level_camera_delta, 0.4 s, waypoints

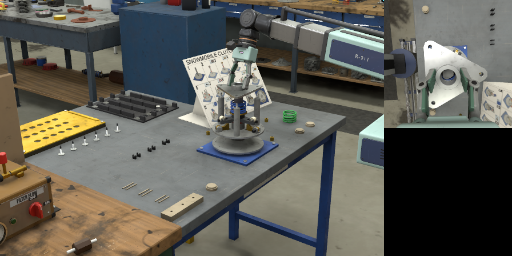R 151 545 1816, -24 93 -29, -78 -1 63, 51. Base. Camera 795, -1 36 93, 100 2 0

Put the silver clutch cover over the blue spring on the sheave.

R502507499500499500488 B500500500
